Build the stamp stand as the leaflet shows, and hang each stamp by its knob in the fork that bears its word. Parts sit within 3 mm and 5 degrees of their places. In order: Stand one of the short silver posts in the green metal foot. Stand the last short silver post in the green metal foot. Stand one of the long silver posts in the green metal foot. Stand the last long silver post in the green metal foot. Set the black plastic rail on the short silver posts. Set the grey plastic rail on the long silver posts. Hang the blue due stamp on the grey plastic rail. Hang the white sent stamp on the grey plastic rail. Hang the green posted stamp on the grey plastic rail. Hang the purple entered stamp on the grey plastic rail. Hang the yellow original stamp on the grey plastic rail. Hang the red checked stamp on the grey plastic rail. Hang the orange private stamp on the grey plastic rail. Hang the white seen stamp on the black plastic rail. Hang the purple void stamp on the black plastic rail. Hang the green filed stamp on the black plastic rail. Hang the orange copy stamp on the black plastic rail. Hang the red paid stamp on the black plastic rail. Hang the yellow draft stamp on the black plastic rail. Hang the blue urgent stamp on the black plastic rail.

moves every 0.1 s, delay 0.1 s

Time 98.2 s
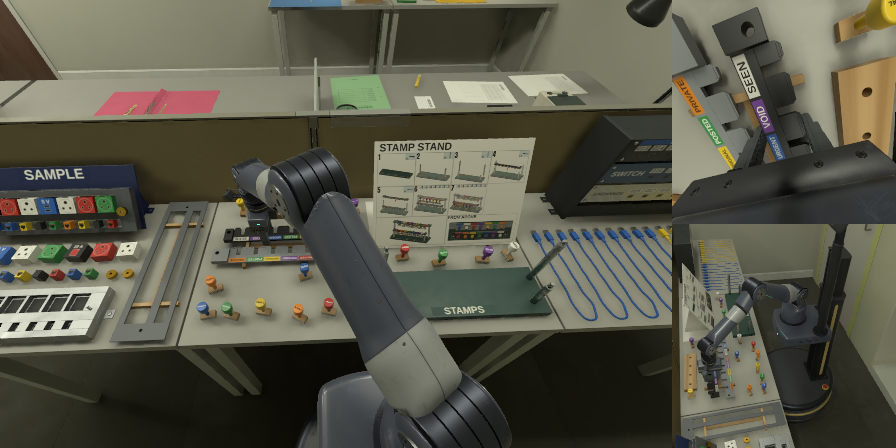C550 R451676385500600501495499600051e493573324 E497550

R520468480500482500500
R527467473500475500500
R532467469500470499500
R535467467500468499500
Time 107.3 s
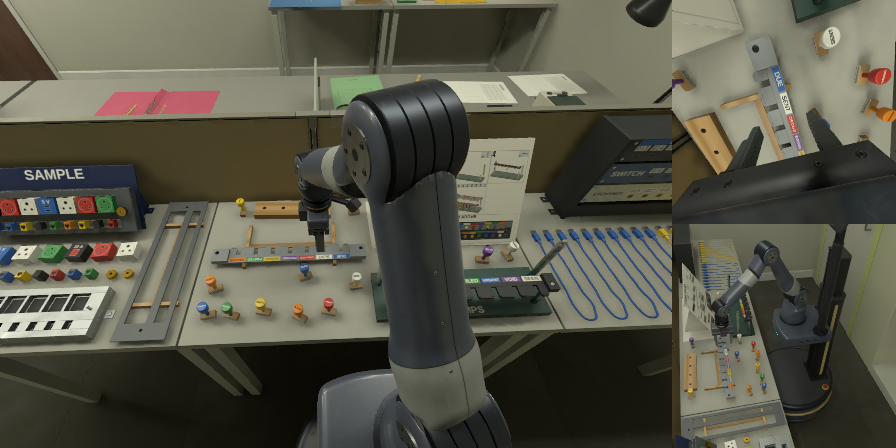C550 R490660368501600500505500400064e515546309 E497550

R497511503501500501500
hold
hold
hold
hold
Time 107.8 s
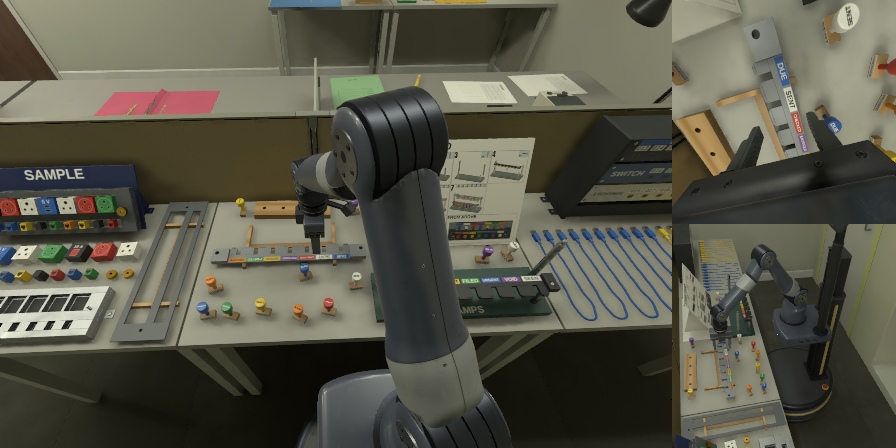C550 R489663369500600500505500400064e514547311 E497550

hold
R501499500
hold
hold
R501499499
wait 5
R501510500
R501522500
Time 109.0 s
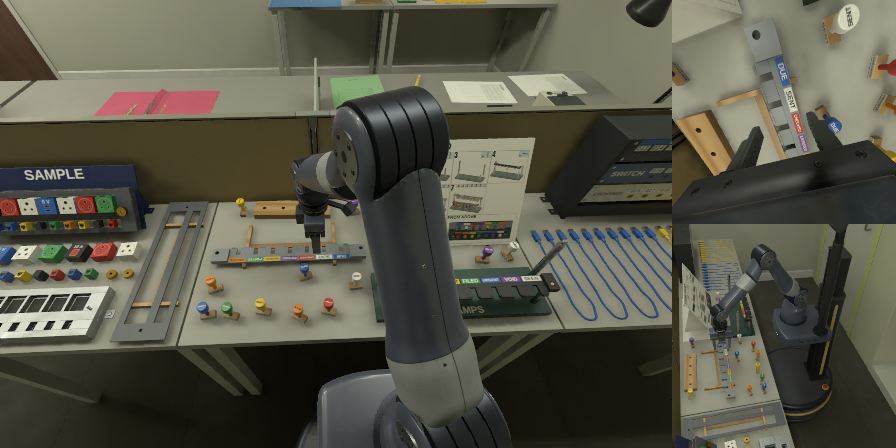C550 R489664369500600501505501400064e514547311 E497550

R501529499
R501529499
R500525499
R500516499
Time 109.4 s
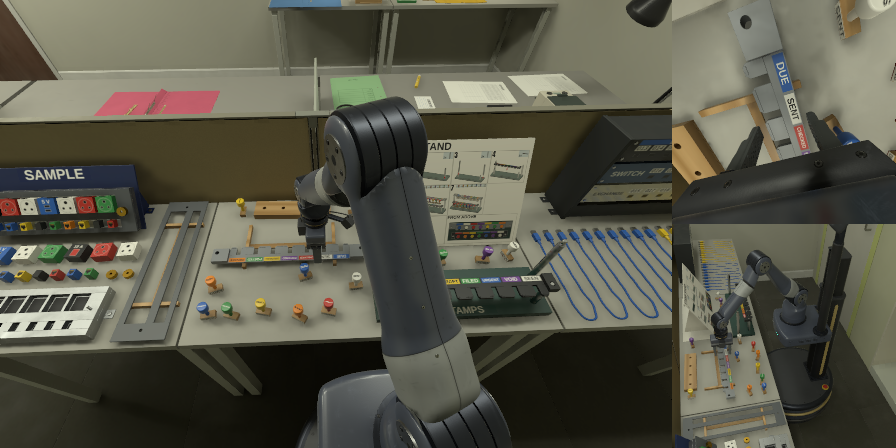C550 R489676369500600500505500400064e512553317 E497550

R501507499
hold
hold
R500499500500500500460
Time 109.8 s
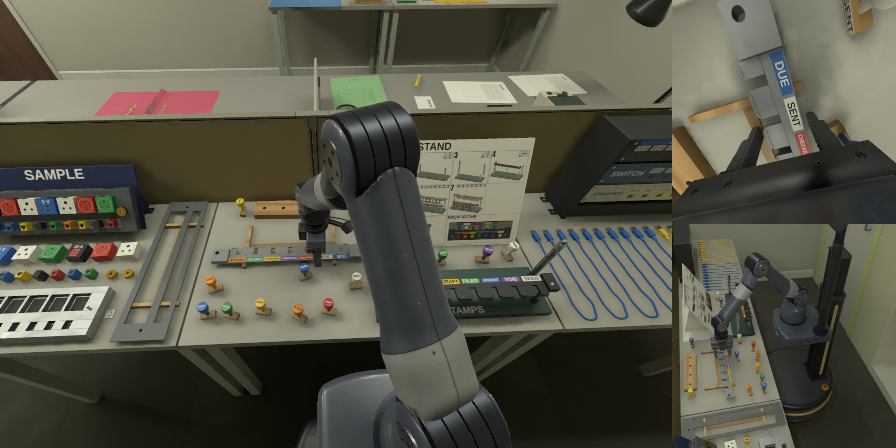C550 R489680369500600500505500400064e511555319 E497550

R500500500500500500460
R501500499500500500460
R501499499500500500460
R501499499500500500490
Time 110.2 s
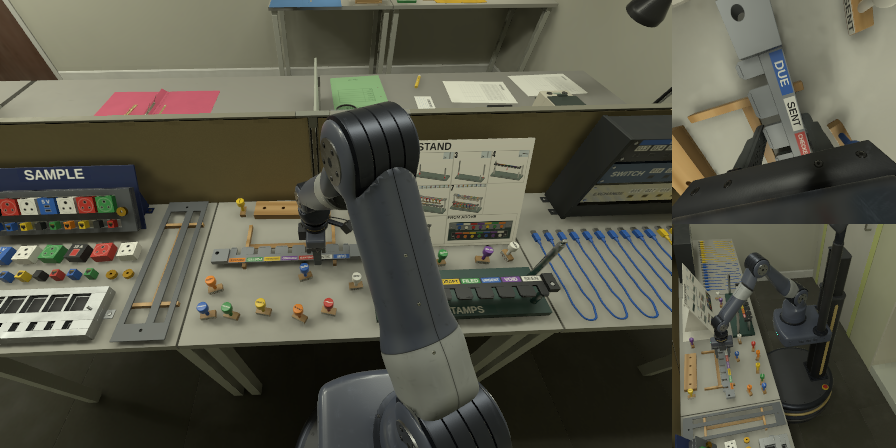C550 R489680369500600500505500400051e511555319 E497550

R501499499500500500490
R501499499500500500490
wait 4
R500487500
R500475499500502500500
R499463494500509501500
R498457489500517501500
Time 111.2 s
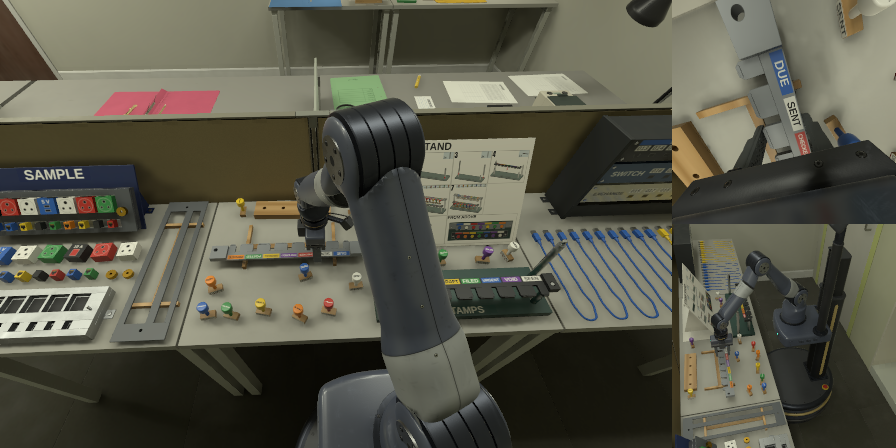C550 R489674369501600500503500400051e512552316 E497550

R498451485500524500500
R499448483500529500500
R501447481500531500500
R503449480500531500500
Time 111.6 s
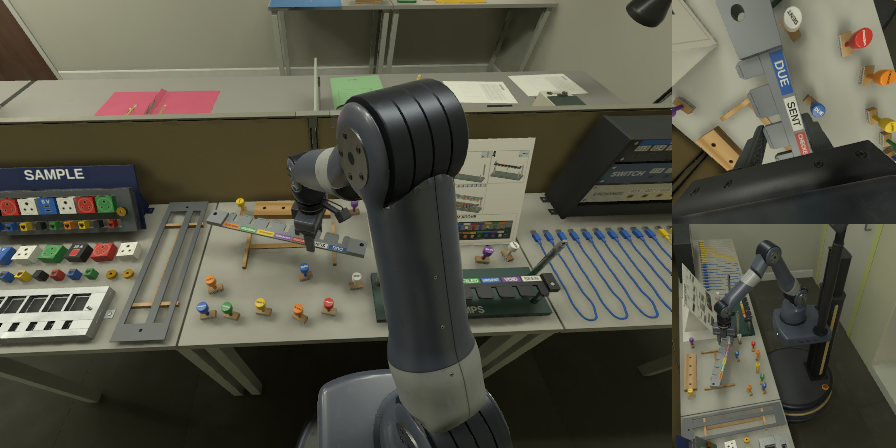C550 R488654363500600501468501405051e516541303 E497550

R507451479500532500500
R511454478499532501500
R515458478499532501500
R518461478500533500500
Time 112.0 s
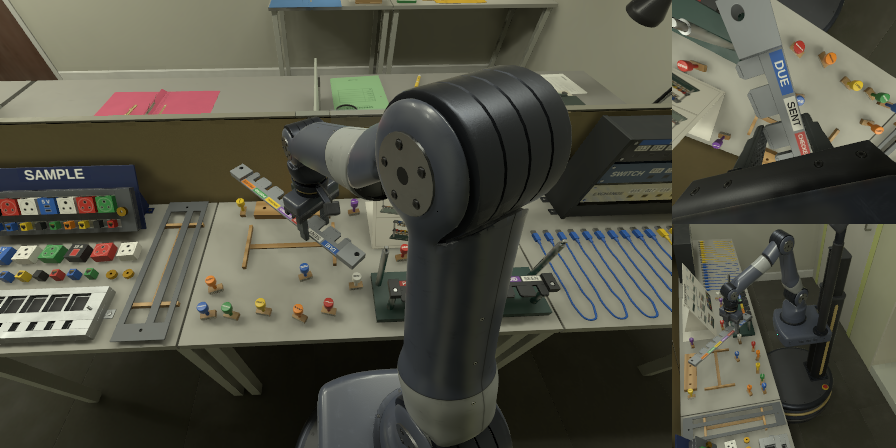C550 R491630353500600500423500436051e526531283 E497550

R523465476500533500500
R528469475500532500500
R534474475500532500500
R540479475500532500500
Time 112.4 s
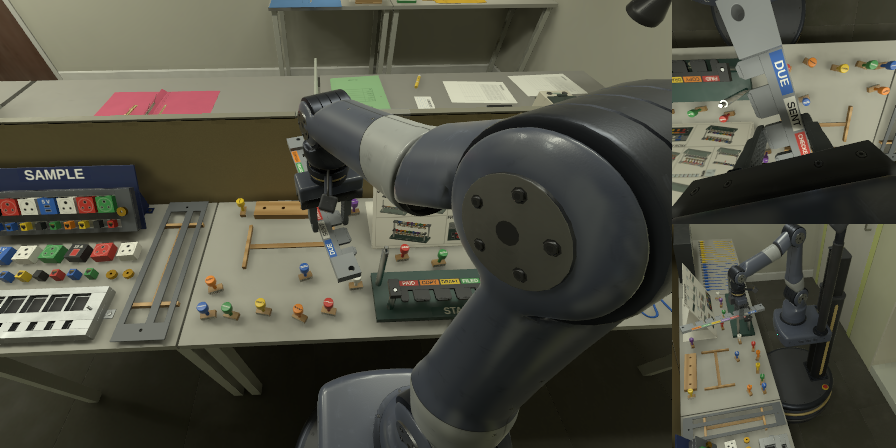C550 R500616343500600500403500476051e532528271 E497550

R544485476500532500500
R546491480500531500500
R545498488500532500500
R543504496500532499500
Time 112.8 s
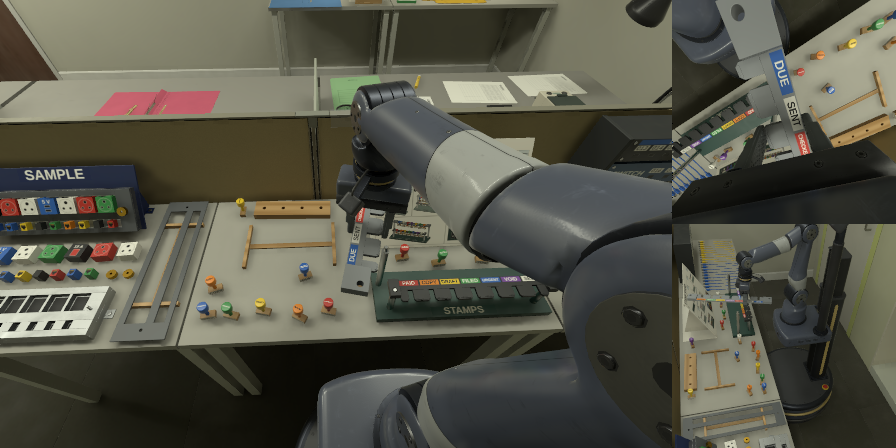C550 R519609333500600500403500525051e539527254 E497550

R542509505500532499500
R541513511500532499500
R538517518500532499500
R537520523500533499500
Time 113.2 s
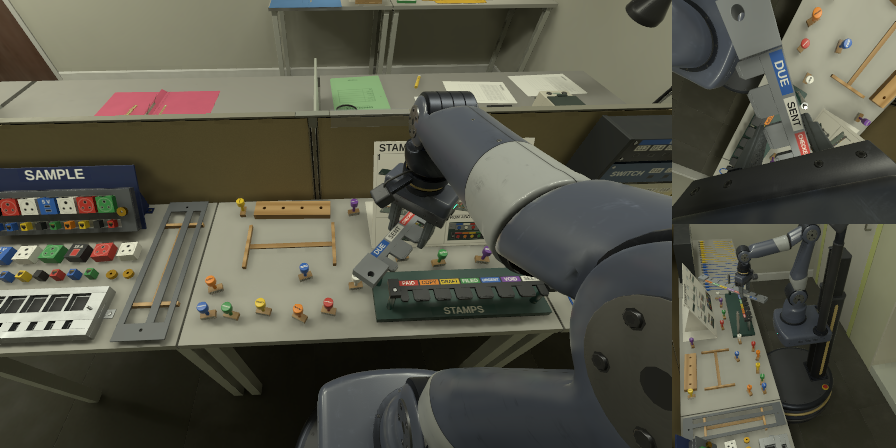C550 R537613333499600500427500568051e538527253 E497550

R535523528501532500500
R534525532501532500500
R531526532501529499500
R527526531501526499500
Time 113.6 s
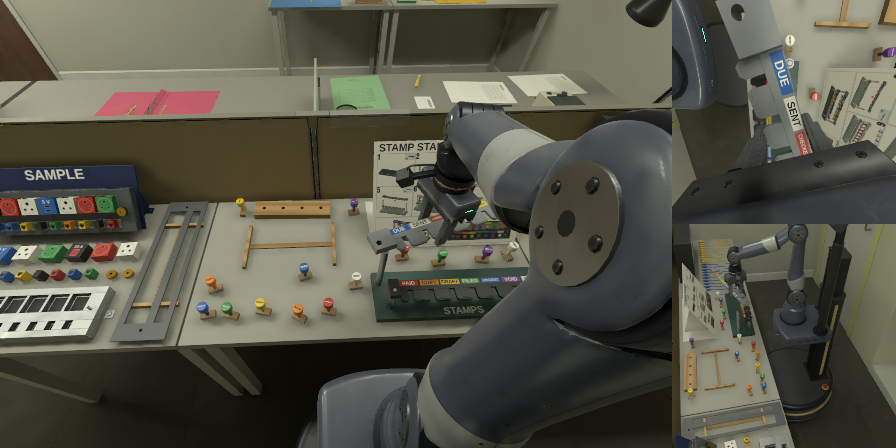C550 R552622344499600500469500595051e539528269 E497550

R517522521501516499500
R508518511500507499500
R503510504
hold
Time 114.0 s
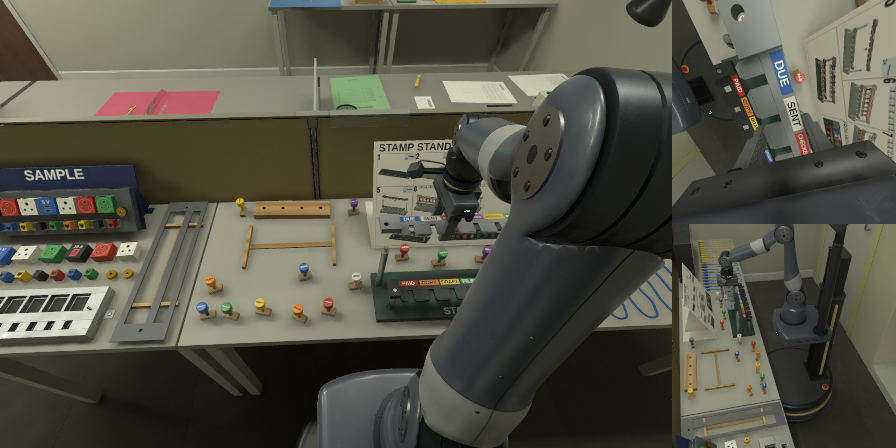C550 R560632353499600500496500600051e543530282 E497550

hold
hold
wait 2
R499500499
hold
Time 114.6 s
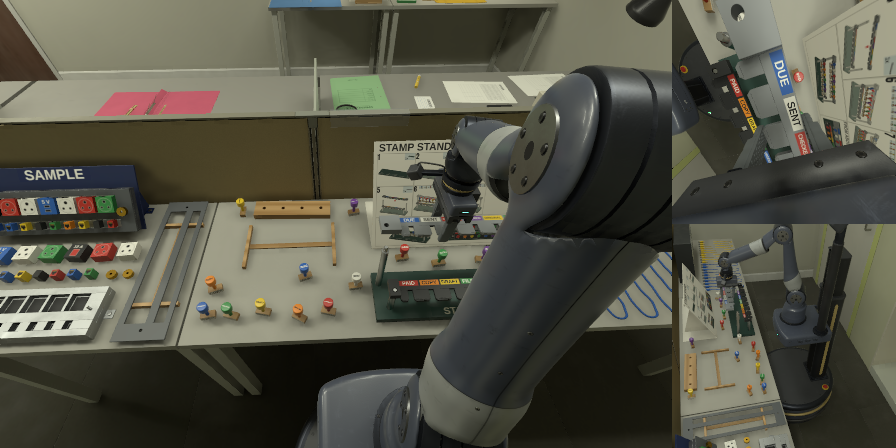C550 R560633354499600500495500600051e543531283 E497550

hold
R501499500
hold
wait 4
R501500487
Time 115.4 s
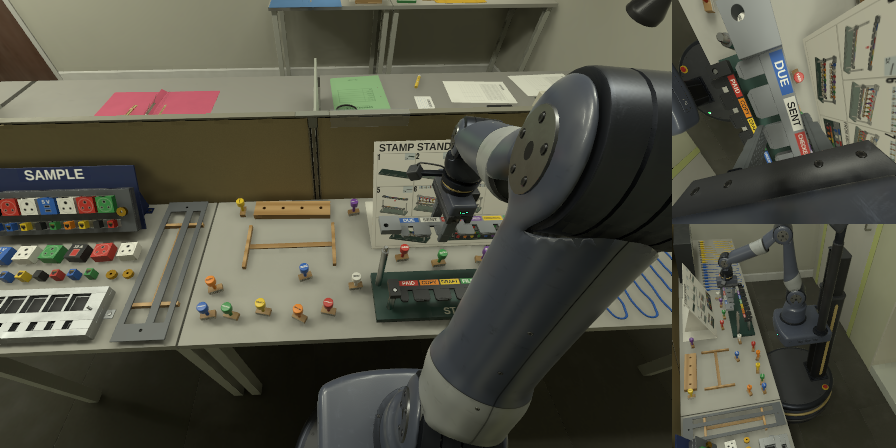C550 R560633354499600500495500600051e543531283 E497550

R501501475
R501502477
R501503484
R501504492
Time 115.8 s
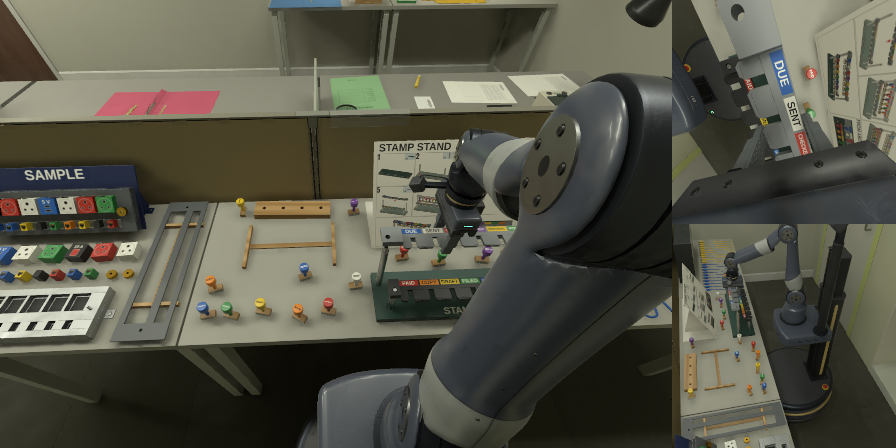C550 R560634346499600500495500600051e542529277 E497550

R500504497
R500505500
R500505500
R501503500
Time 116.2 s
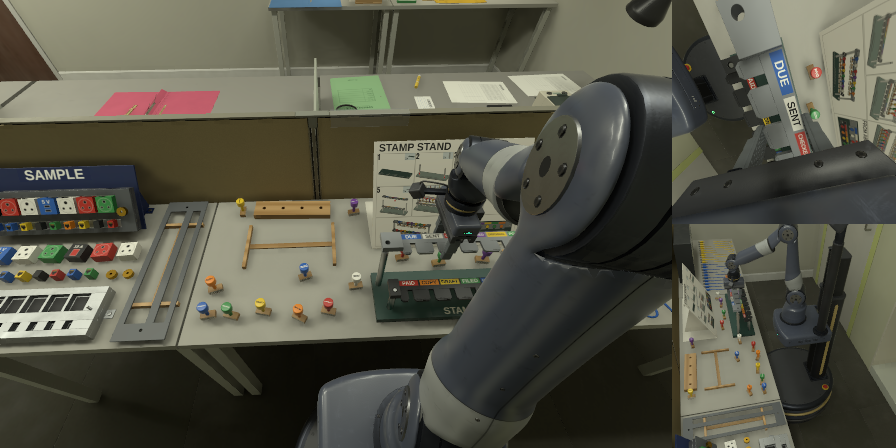C550 R560636344500600500495500600051e542529277 E497550

R500501501
R500503501
R500506500
R499509499
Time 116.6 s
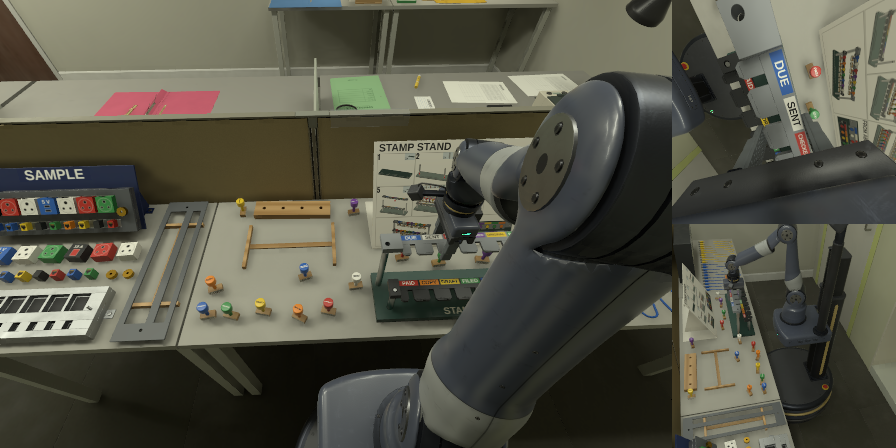C550 R560638345501600500495500600051e542529278 E497550

R499510499500500501500
R500506499
R500506499
hold
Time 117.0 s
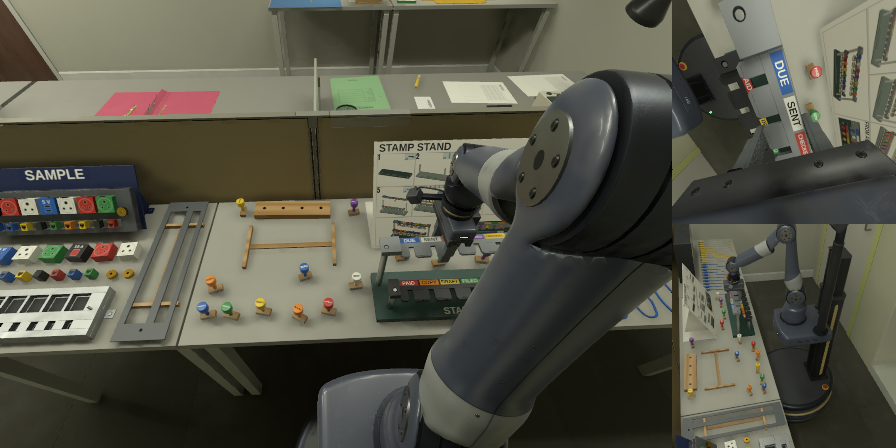C550 R560640345501600501496499600051e543530279 E497550

hold
R500498499499500500500
R500490499
R500485502500500502500
R500486505500500503500
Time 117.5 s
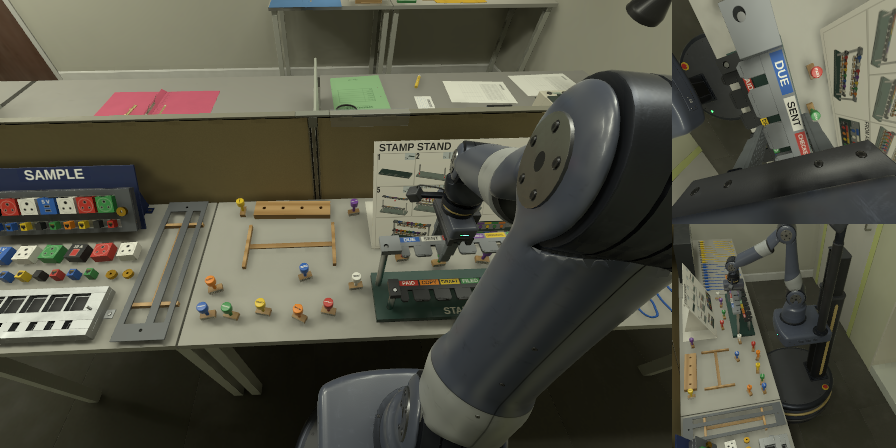C550 R560638345501600500496500600051e542529278 E497550

R500491512500500502500
R500494517500500501500
R500496517500500501500
R500497514
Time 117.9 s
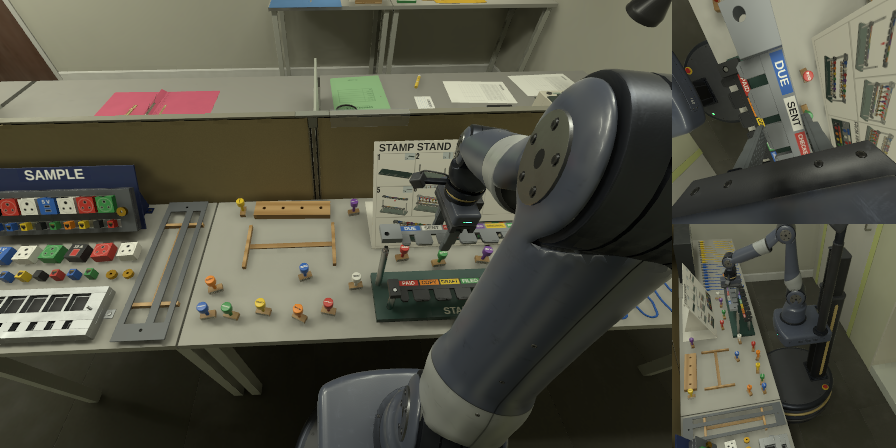C550 R560634349497600500496500600051e543530280 E497550

R500498508
hold
hold
R500500499
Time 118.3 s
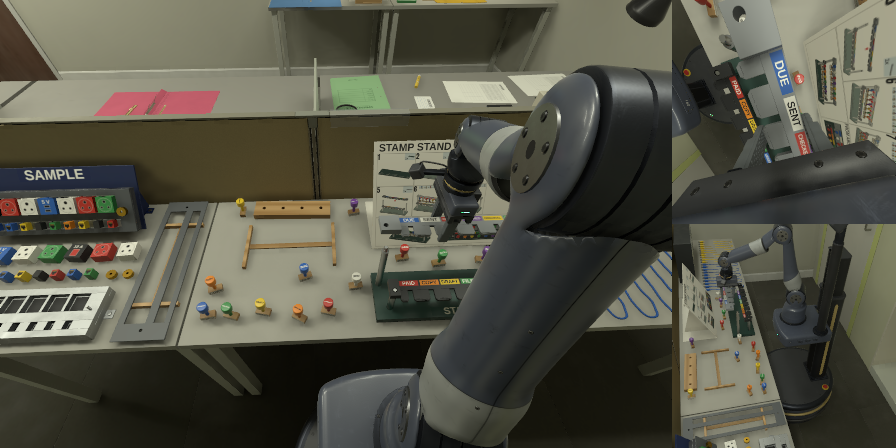C550 R560633353497600500496500600051e543531283 E497550

hold
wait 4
R501500488
R502501477
R502501478
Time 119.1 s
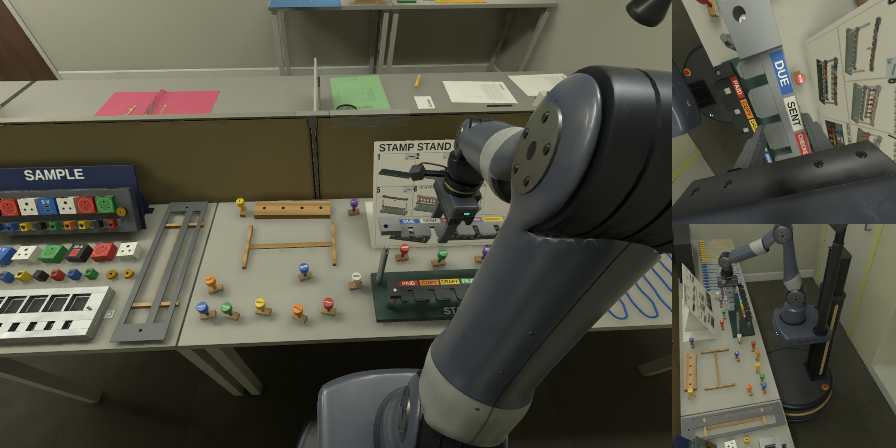C550 R560634351497600500496500600051e543530282 E497550

R501503485
R500504492
R500504497
R501505500
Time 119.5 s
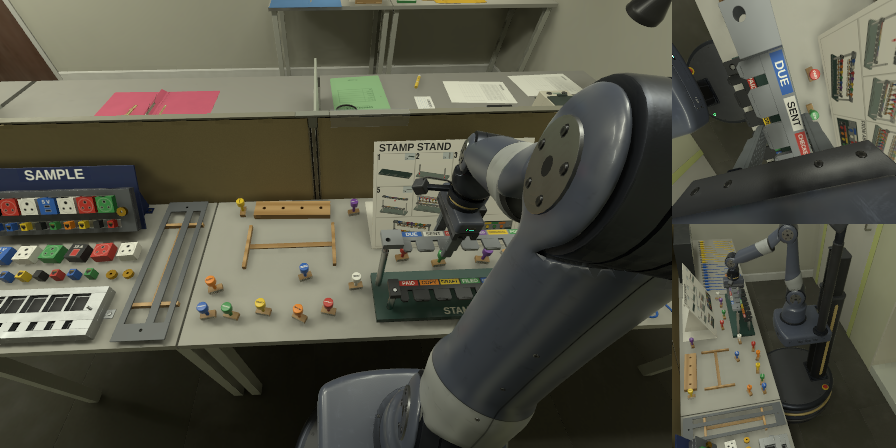C550 R560635345497600500496500600051e542529277 E497550

R501505500
R500503500
R500502500
R500504500
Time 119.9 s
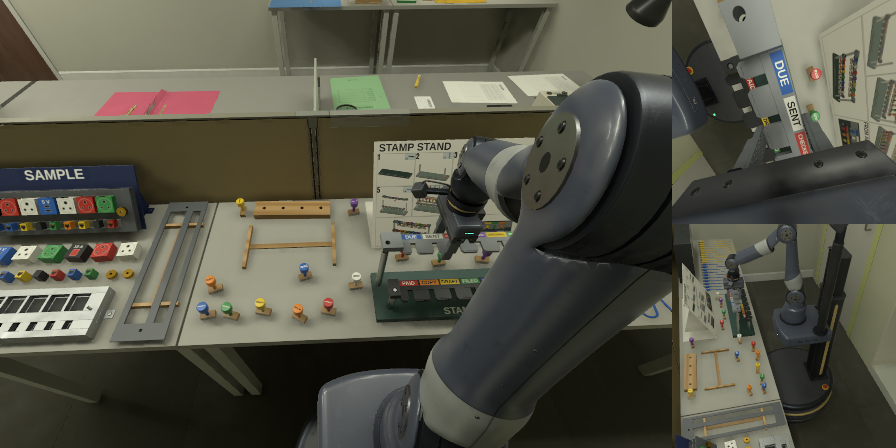C550 R560637345497600500496500600051e543529278 E497550

R500506499
R500508499500500499500
R501508500500500498500
R501505500
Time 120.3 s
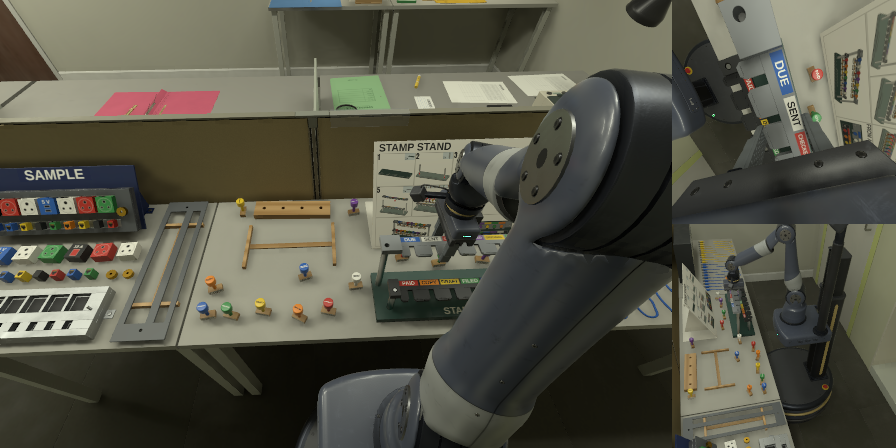C550 R560640344497600500496500600051e543530280 E497550

hold
hold
R500502499500500500513
hold
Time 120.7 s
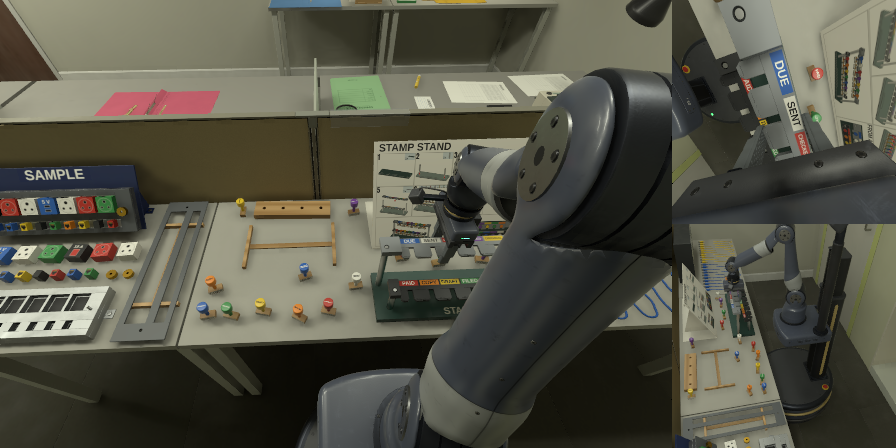C550 R560641345498600500496500600051e543530280 E497550

hold
hold
hold
hold
R498487500500501500500
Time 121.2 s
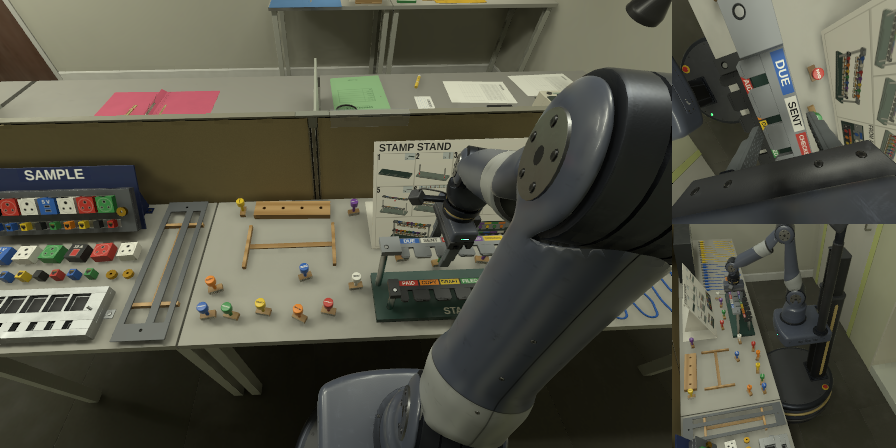C550 R560641345498600500496500600064e543530281 E497550

R494474499500502500472
R481464497500504499500
R466461497500508499500
R453469498500510499500
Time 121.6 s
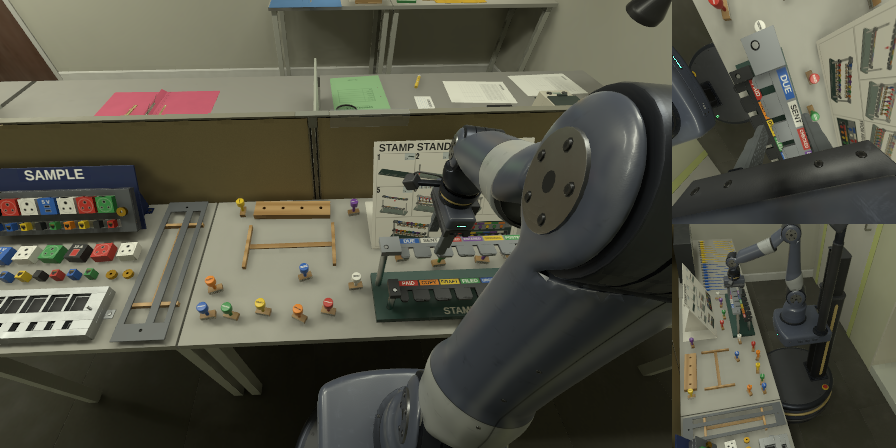C550 R554629344499600500501500600046e541528274 E497550

R446481501500510500500
R444500505500509500500
R445518508500508500500
R446529510500507500500
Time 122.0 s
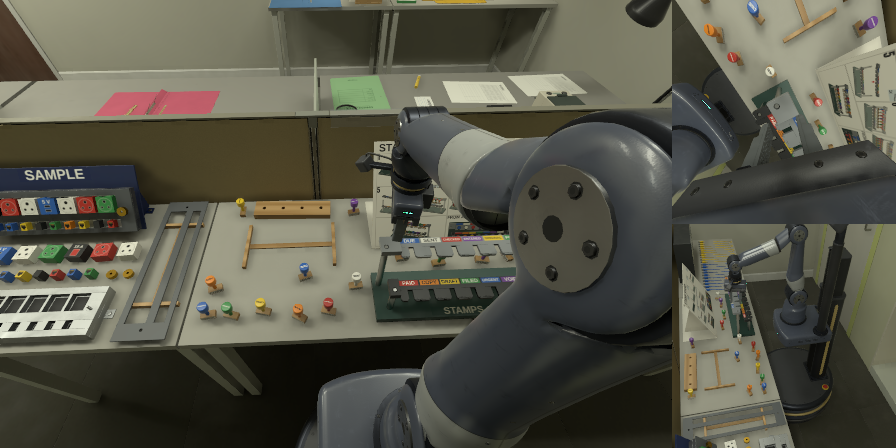C550 R530624346500600501515499599036e537528268 E497550

R449534509500506500500
R450536507500506501500
R450537505500505501500
R451538504500504501500
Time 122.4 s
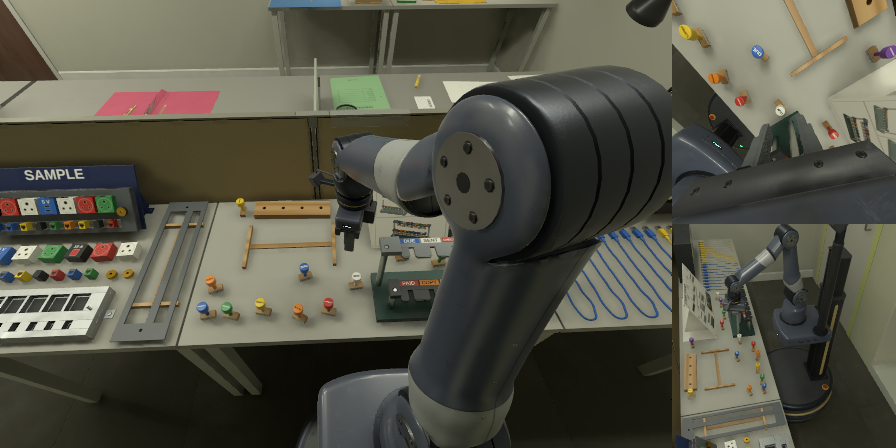C550 R508639349501600501524499597036e530530282 E497550

R452539503500503501500
R455537501500503500500
R459535500
R472529500501501501500
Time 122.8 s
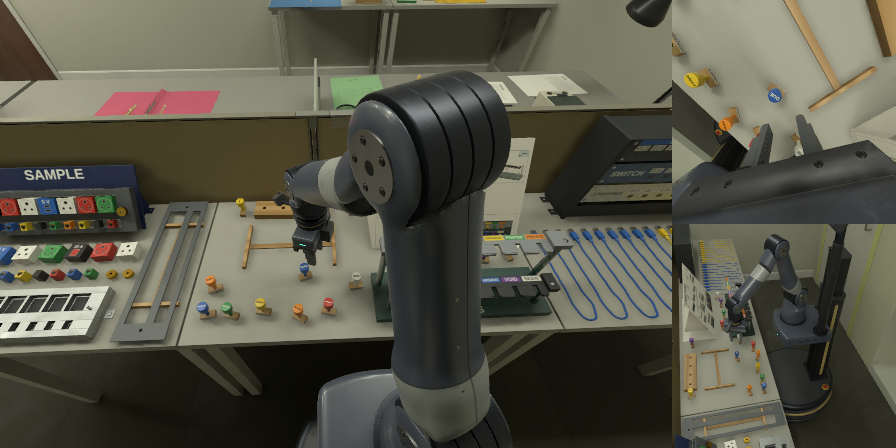C550 R487655350502600500529499596036e518537295 E497550

R486522499
R496511500500501501500
R500503500
hold
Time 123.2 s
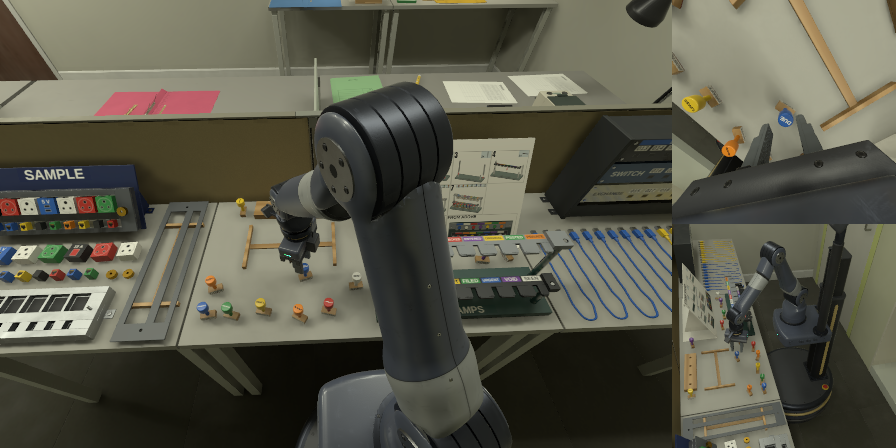C550 R481663350501600500530499595036e511542301 E497550

hold
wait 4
R502506500500495500500
R502513500500491500500
R502515500500494500500
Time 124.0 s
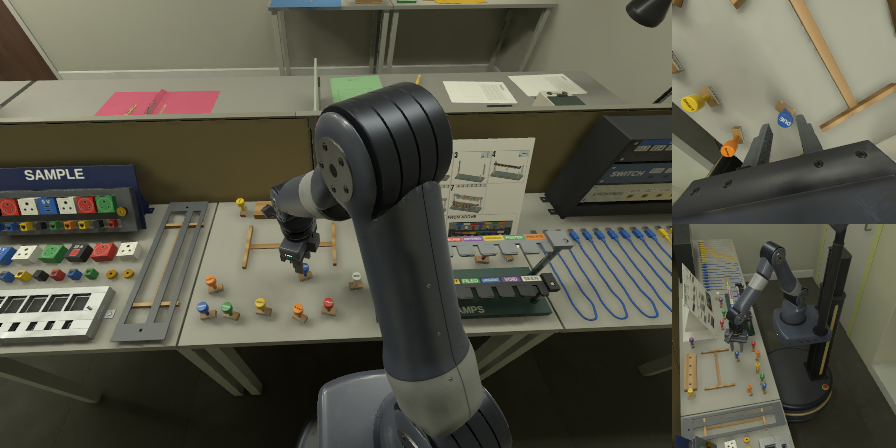C550 R481664351501600500527499596036e511542302 E497550

R501514500
R501508500
hold
hold
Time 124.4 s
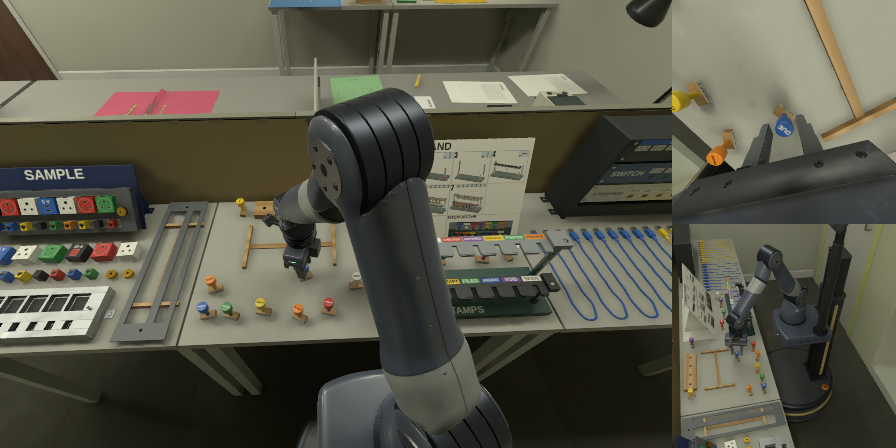C550 R481670351501600500522500598036e509545305 E497550

R501499500500499500464
hold
hold
hold
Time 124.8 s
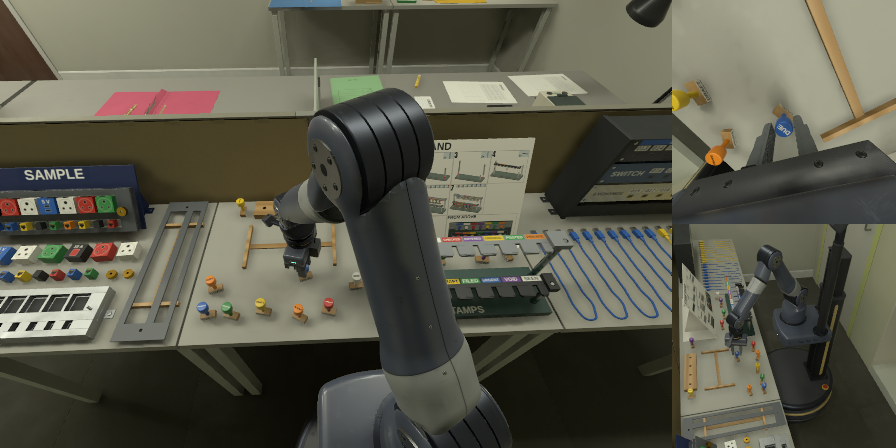C550 R481670351501600500521500598024e509545305 E497550

R500499499
hold
hold
hold
